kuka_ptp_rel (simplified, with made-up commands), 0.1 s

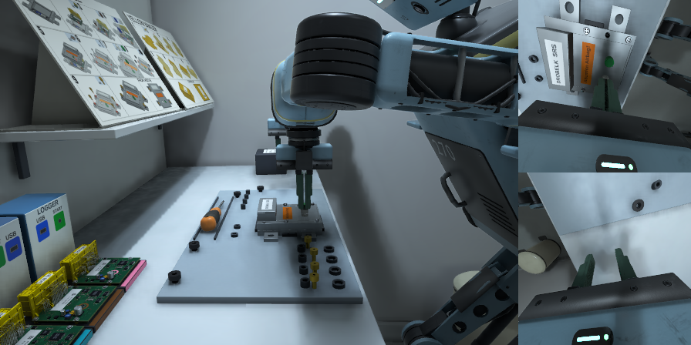R joints 118 64 -83 117 -89 95 -37, 453 -312 93, 1 0 -100, 100 1 1, 38. L joints 130 16 -101 109 97 -83 0, 419 26 68, 0 6 -100, -100 3 0, 3. Torso joints 364. Base. Camera 451 759 308, 8 -97 -23, -100 -7 -4

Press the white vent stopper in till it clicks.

L: PTP_REL {A1 -0.15, A2 -0.02, A3 -0.10, A4 0.00, A5 -0.18, A6 0.10, A7 0.03}
L: GRIP(6.3)
